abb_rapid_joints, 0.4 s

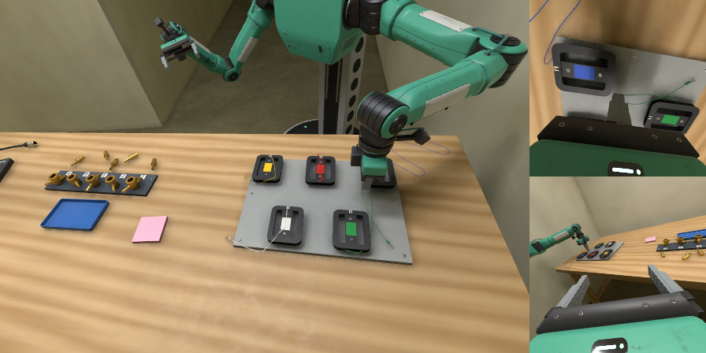R joints 25 29 8 114 -85 77 -26, 574 -231 185, 40 90 -16, 90 -42 -15, 110. L joints 78 72 -73 89 -94 95 -40, 572 545 52, 0 0 -100, 83 56 0, 0. Torso joints 496. Camera 1005 723 586, -40 -55 -74, -71 70 -13
T_ROB_R: MoveAbsJ [25.2,28.6,7.5,114.1,-85.3,77.3,-26.1], vmax, fine, tool0;
T_ROB_R: g_MoveTo 110.0;
T_ROB_L: MoveAbsJ [77.7,72.2,-73.3,88.6,-93.9,94.8,-40.2], vmax, fine, tool0;
T_ROB_L: g_MoveTo 0.0;
Set_torso [496.2];

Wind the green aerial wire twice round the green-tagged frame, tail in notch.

T_ROB_R: MoveAbsJ [25.2,28.6,7.5,114.0,-85.3,77.3,-26.1], vmax, fine, tool0;
T_ROB_L: MoveAbsJ [77.7,70.9,-73.2,88.5,-94.2,95.1,-39.0], vmax, fine, tool0;
